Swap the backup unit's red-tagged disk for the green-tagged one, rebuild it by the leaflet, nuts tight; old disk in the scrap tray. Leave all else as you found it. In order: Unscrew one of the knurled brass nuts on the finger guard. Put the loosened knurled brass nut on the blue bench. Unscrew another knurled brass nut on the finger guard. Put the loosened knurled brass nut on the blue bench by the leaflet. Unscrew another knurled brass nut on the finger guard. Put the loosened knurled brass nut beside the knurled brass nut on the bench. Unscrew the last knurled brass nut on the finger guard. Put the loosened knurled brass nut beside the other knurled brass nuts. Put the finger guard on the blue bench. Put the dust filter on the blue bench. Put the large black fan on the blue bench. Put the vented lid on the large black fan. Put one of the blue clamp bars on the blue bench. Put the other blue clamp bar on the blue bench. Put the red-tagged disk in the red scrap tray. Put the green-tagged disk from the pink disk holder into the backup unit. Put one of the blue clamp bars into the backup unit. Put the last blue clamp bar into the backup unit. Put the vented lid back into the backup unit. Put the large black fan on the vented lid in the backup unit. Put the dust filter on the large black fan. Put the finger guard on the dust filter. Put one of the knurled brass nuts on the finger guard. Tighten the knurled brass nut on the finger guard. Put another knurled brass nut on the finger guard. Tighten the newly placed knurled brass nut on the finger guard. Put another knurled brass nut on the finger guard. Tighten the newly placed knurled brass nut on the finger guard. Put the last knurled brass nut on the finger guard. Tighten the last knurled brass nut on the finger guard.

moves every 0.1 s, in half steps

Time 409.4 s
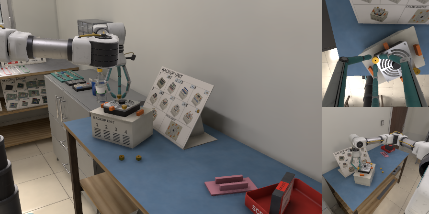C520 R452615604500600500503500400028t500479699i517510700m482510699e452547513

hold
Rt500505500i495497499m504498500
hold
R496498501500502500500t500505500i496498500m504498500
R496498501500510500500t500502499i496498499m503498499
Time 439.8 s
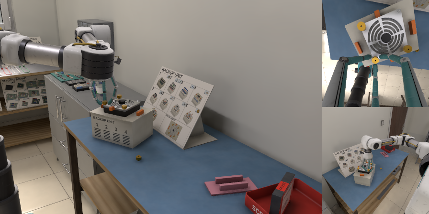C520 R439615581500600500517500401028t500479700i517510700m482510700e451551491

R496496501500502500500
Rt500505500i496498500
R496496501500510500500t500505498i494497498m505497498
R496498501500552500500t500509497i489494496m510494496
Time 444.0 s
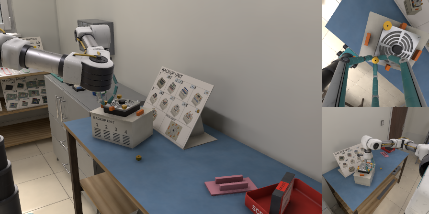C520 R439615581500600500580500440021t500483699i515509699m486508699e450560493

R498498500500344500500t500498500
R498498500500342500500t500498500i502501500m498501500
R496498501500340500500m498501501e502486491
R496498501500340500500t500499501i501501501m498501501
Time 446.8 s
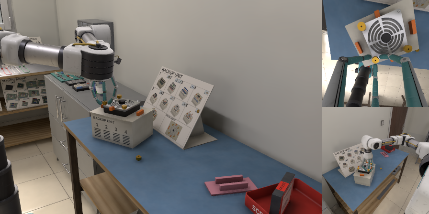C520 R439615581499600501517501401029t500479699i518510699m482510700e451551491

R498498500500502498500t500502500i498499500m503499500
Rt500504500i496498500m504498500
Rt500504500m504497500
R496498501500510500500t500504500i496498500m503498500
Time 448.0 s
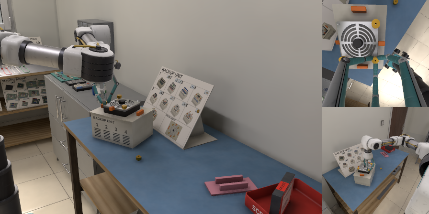C520 R439615581500600500414500448015t500486698i513506698m488507699e451553491

R496496501500644500500
R496496501500646500500
R496498501500644500500
R496498501500644500500
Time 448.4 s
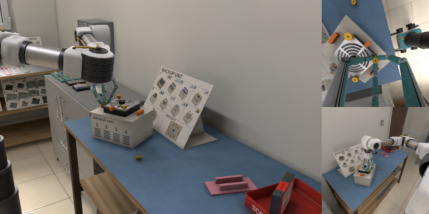C520 R439615581500600500407500537015t500486698i512506698m488507699e451553492

R496498501500644500500
R498498500500644500500e499506494
R498498500500646500500i477492491
R498498500500646500500
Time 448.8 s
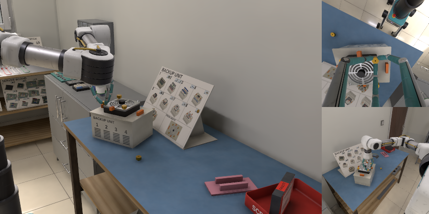C520 R439615581500600500462500593015t500486698i512507698m488508699e450555492

R498498500500646500500
R498498500500644500500
R498498500500644500500t500515495i476492490m522484489e499506494
R498498500500642500500
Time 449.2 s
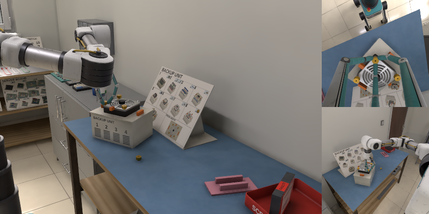C520 R439615581500600500532500595015t500486698i512507698m488507699e450557492

R498498500500628500500
R498498500500610500500
R498498500500598500500
R498498500500592500500
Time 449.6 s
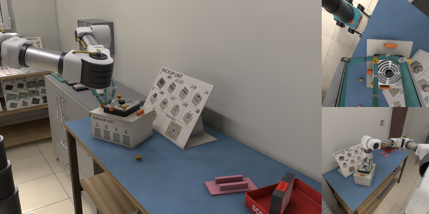C520 R439615581500600500587500549015t500486698i513505698m489508699e450558492

R496498501500590500500i474494490m521483490
R496498501500590500500
R496498501500590500500i473496490m519481490
R498498500500586500500e499500494
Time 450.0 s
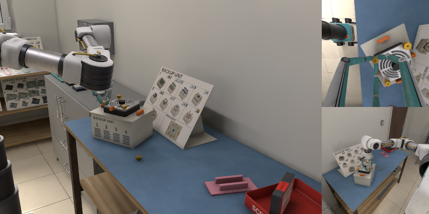C520 R439615582500600500600500501015t500486698i513505698m490510699e450559492

R498498499500572500500i472498490m519479490
R496498499500554500500
R496498501500540500500i474493490m515478491
R496498501500532500500
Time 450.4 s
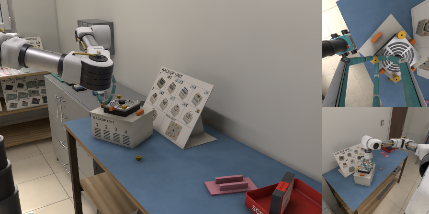C520 R440615581499600500596501470015t500486698i512508698m491510698e450559492

R496498501500490500500m514477491
hold
Rm514476490
hold
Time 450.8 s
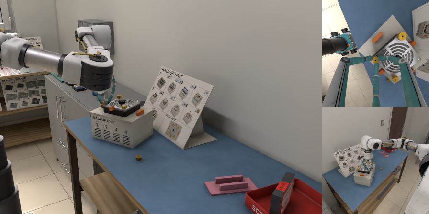C520 R440615581499600500597501476015t500486698i511508698m491509699e450559492

Ri476492490
Rt500508498i488496496m508489496
Rt500501500i500500501m501500500
Rt500499500i501501500m499500500
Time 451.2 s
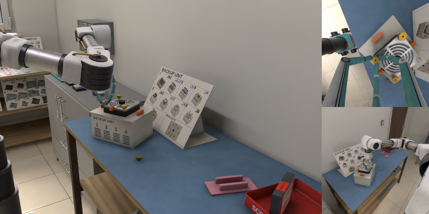C520 R439615581499600500597501477016t500485699i512509699m490510699e450559492

Rt500498500m498500500
R498488500t500498500i500501499m498500500
R498472500t500497500i501501500m498500500e503478497
R501456496500496500500t500495500i506503500m492502500e507456488
R506454490500488498500t500495500e508448482
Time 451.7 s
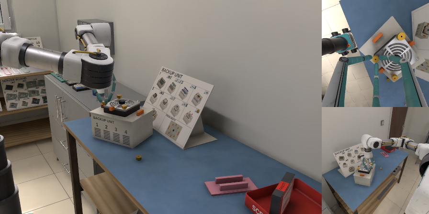C520 R440612581499600500597501477025t500480699i515511699m486511699e450556492

R518462475500474500500i505501500m494501500
R532474457500458500500t500498501i502500501
R549484436500436500500
R565490417500416500500
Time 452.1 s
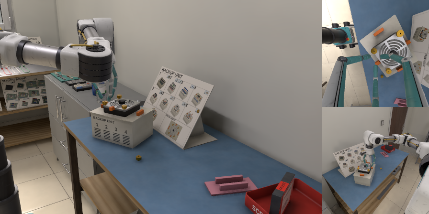C520 R444607575500600500600500497035t500476700i520512700m480512699e450551485

R578494401500400500500
R585496389500390500500
R586502387500386498500
R585508389500388498500e460488401
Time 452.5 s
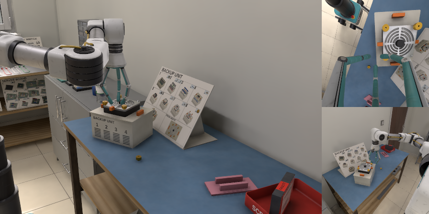C520 R458607558499600501585500553035t500476700i520512700m480512699e445549469

R577522399500398498500e462492417
R566540413500410498500e466496432
R555566426500424498500
R546592439500436498500
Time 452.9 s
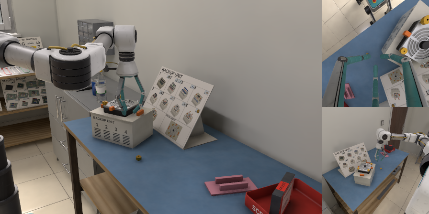C520 R470613543499600501546500589035t500476700i520512700m480512699e440548457

R538610449500446498500
R533622459500454498500
R528618464500462498500
R521606470500470498500
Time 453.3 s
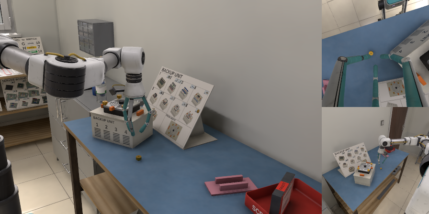C520 R476630536499600500522500598035t500476700i520512700m480512699e437553453

R514584476500476498500
R510562483500484498500
R506540490500488498500
R503524495
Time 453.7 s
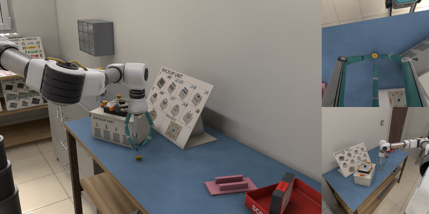C520 R479644532499600500509500600035t500476700i520512700m480512699e436556452

R501512498
R500504498
hold
hold
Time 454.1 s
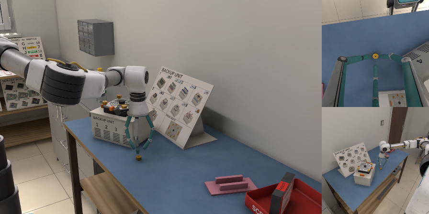C520 R479646531500600500507500600035t500476700i520512700m480512699e436557452

hold
R496506501
R496514501
R496526501
R498532500
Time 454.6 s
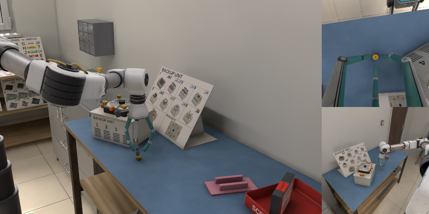C520 R479649531500600500507500600035t500476700i520512700m480512699e436558453

R496536499
R496534501
R496528501
R498520500
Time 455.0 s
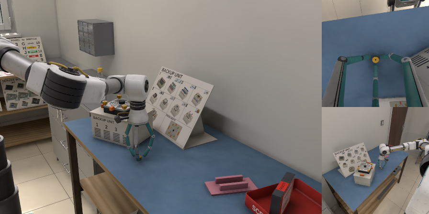C520 R479655531500600500507500600035t500476700i520512700m480512699e436560453

R498512500
hold
hold
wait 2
Rt500505500i495497500m504497501
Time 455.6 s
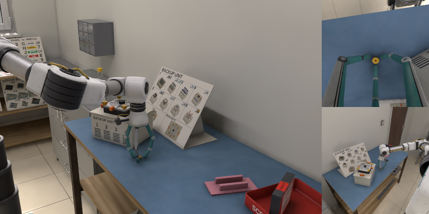C520 R479656531500600500507500600035t500476700i520512700m480512699e436561454

Rm508495501
Rt500505500i495497500m504497500
Rt500501500i499499500
Rt500506499i493496498m506496498
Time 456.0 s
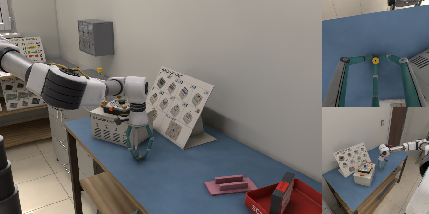C520 R479656531500600500507500600022t500482700i515509700m485509700e436561454

Rt500503500i498498500m502499500
Rt500503499i496497499m504498499
Rt500508497i488493496m511494496
Rt500513495i482490492m517490493
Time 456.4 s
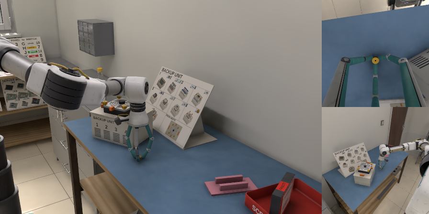C520 R479656531500600500507500600018t500485699i513508700m487507699e436561454

Rm516491493
R496494501t500511496m516492493
R496490501t500511496i483489492m518492493
R496484501t500512496i482488492
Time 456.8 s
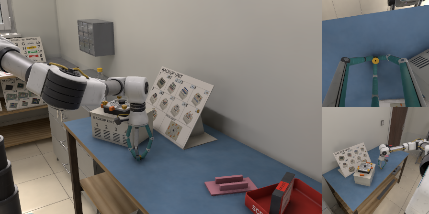C520 R479656531500600500507500600015t500486698i512508699m488506699e436561454

R498478500
R498474500
R498472500
R498474500
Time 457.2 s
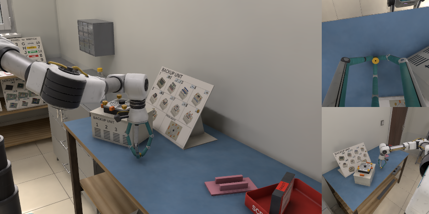C520 R479653531500600500507500600015t500486698i512508699m488506699e435559453

R498478500
R498482500
hold
hold
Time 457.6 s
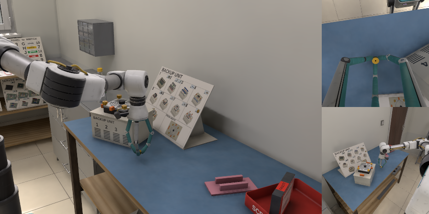C520 R479650531500600500507500600015t500486698i512508699m488506699e435559453

Rm518493493
hold
hold
R496480507500490500500
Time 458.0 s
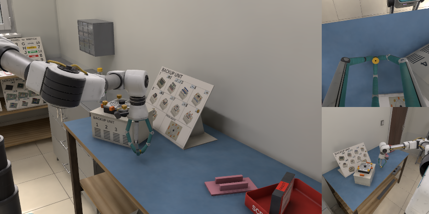C520 R479650531500600500507500600015t500486698i513507699m488507699e435559453

R495462514500480500500
R496438524500468500500
R495420530500460500500
R495398538500448500500
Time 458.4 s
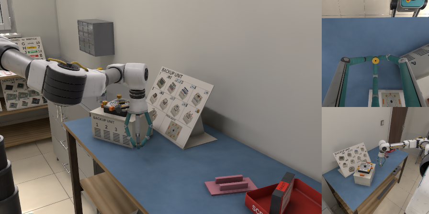C520 R479642534500600500493500600015t500486698i513507699m488507699e437557454

R493384545500440500500t500511497i481490492m518492493
R494380547500436500500
R494386547500434500500e522468529
R495404551500426500500e524472537
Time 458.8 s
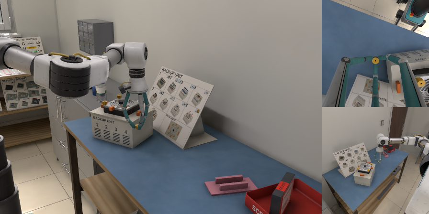C520 R479624541500600500459500591015t500486699i512508699m488507699e440552458

R493422560500416500500e527478547
R491440570498400500500e530486558
R492450581498386500500
R490458589500374500500
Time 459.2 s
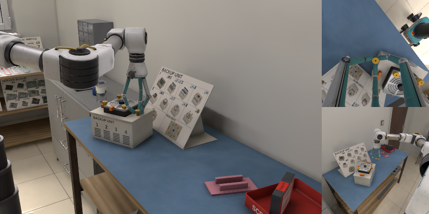C520 R478613552500600500419500558015t500486699i512508699m488507699e445549467

R490462596500368500500
R490466598500364500500t500511496m519493493
R490470598500362498500e524488585
R490478598501360498500
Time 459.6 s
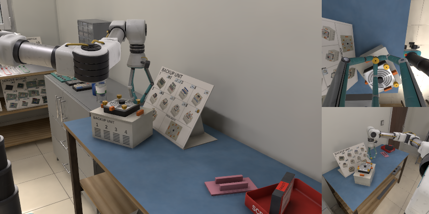C520 R477608565499600500400499497015t500486698i512508699m488507699e449548481

R490486596501362498500
R491494591502368500500
R491502587500378500500
R492508574500394500500
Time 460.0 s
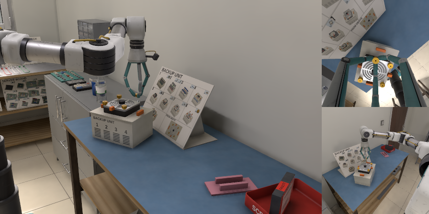C520 R476607583499600500437499423015t500486698i513508699m488507699e452547495

R493512560500414498500
R494518541501438498500
R494522526502460500500
R495520514502480500500
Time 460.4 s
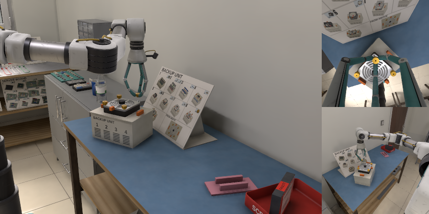C520 R475609590500600499471499404015t500486698i513508699m488507699e452549503

R496514507
hold
hold
R498498499500498500500
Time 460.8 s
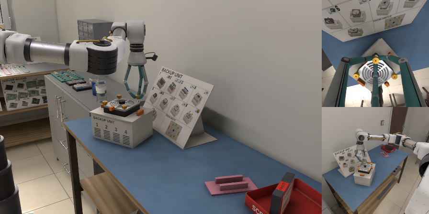C520 R475612592500600500476500403015t500486698i513508699m488507699e452550503

Re500496500
hold
hold
R496498501
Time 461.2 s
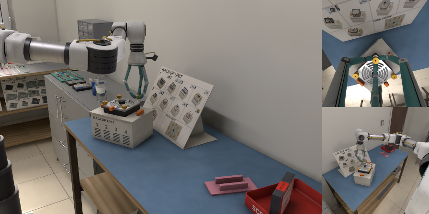C520 R475612591500600500477500403015t500486698i513508699m488507699e452549503

hold
R496500501
R496502501t500510497i480490491m519493492
R496506501
R496506501
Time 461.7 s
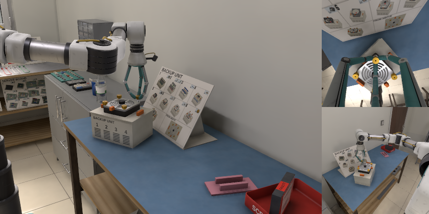C520 R475612591500600500477500403015t500486698i513508699m489507698e452549503

R496508501
R496508501
R496508501
R498508500
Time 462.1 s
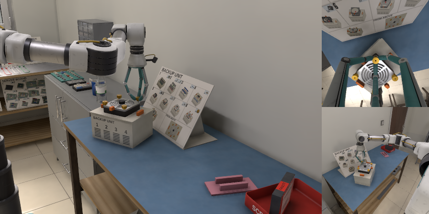C520 R475614592500600500477500403015t500486698i513508699m489507698e452550503

R498506500
hold
hold
hold
hold
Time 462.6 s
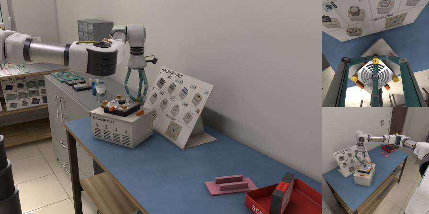C520 R475615591500600500477500403015t500486698i512508699m488507698e452551503

R498500500500550500500
R498500500500600500500e500506500
R498500500500640500500
R498500500500654500500
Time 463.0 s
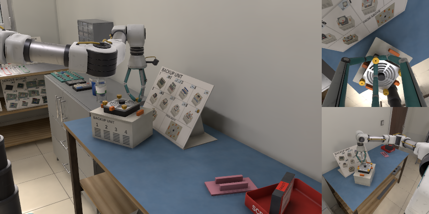C520 R475615592500600500440500420015t500486698i513508699m489508698e452552503

R498500499500658500500
R498500499500660500500e498512500
R498500499500660500500
R497500497500660500500
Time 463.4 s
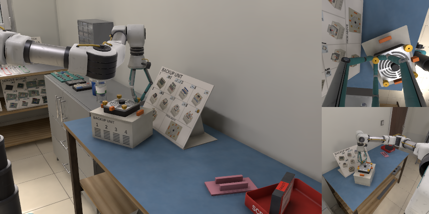C520 R475615591500600500400500496015t500486698i513508699m489508698e451554503

R497500497500660500500i479491492m518492493
R495500497500658500500e498514500
R495500497500658502500
R494500500500658502500
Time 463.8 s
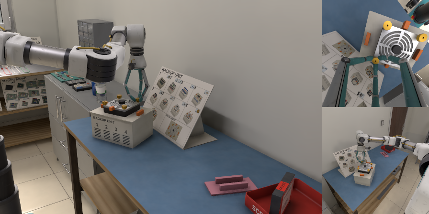C520 R475615591500600500434500576016t500486698i512508699m488507698e451556503

R494500500500660502500e498514500
R494500500500660500500
R494500500500660500500
R494500501500658500500
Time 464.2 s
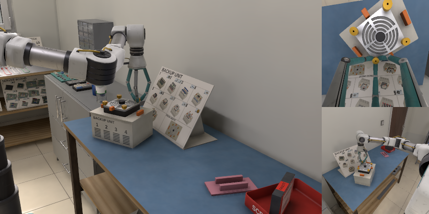C520 R475615591500600500518499598016t500486698i512508699m488508698e451558503

R494500501500658502500e496518507
R494500501500658502500e498510507
R494500501500660502500e502492500
R495500503500660500500
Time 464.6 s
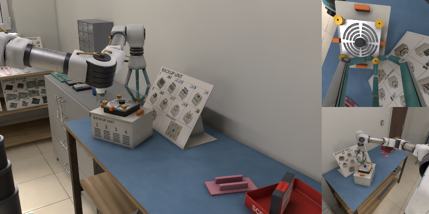C520 R475615591500600500588500548015t500487698i512508699m488508698e450560504

R495498503500660500500e500498502
R495500503500660500500
R497500503500658500500e500498502
R497500503500658500500e502492500
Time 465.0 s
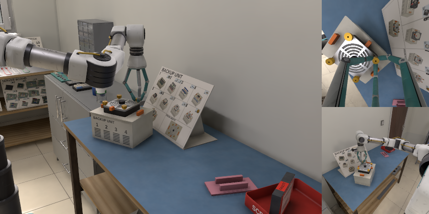C520 R475615591500600500592500461015t500487698i512508699m488508698e450560505

R497498503500658500500t501509498m519492493
R499498502500652500500
R499500502500610500500
R499500502500562500500
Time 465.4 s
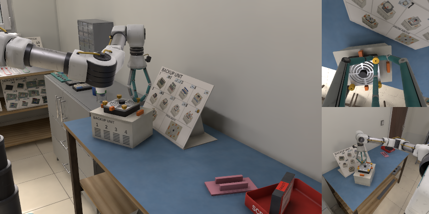C520 R475615591500600500534500406016t500486699i512508699m488508698e450560505

hold
hold
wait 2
R498498500
hold
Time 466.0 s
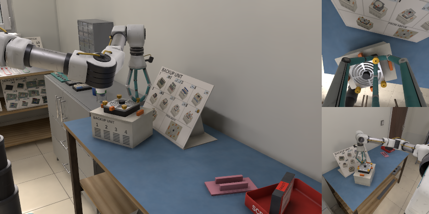C520 R475615591500600500524500403016t500486699i512508699m488508698e450561505

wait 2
Rt500505498i487494495m511495496
R496500501500490500500t500501500i498499500m502499500
R496500501500450500500t500499500i501500500m499500500
R498498500500402500500t500499500i501501500m499501500
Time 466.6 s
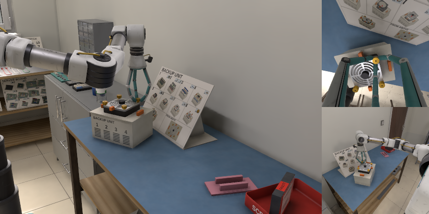C520 R475616591499600500536500407019t500485699i514510699m487508699e450561505

R498498500500364498500t500498500i501501500m499501500
R498496500501346498500t500497500i502500500m499502500e506478490
R496496501500342500500t500497500i502501500m498502500
R496496499500340500500i501500500
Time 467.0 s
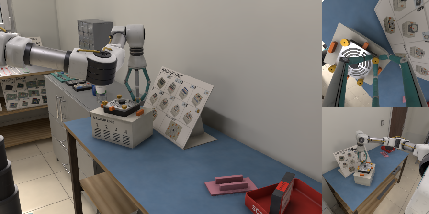C520 R475616591500600500594500465025t500482699i516511699m484510699e451558504

R498496500500340500500t500498500m499500500
R498496500500340500500i501500500m499500500
R498496499500340500500t500498500m499500500e502484493
R498496499500340500500i501500500m499500500
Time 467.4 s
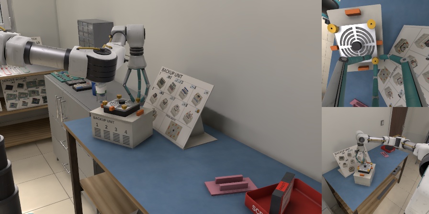C520 R475615591500600500586500552027t500480699i517510699m483510699e451556504

R498494499500340500500i501500500m499500500
R496496501500340500500
R496496501500342500500e503484495
R496498501500342500500
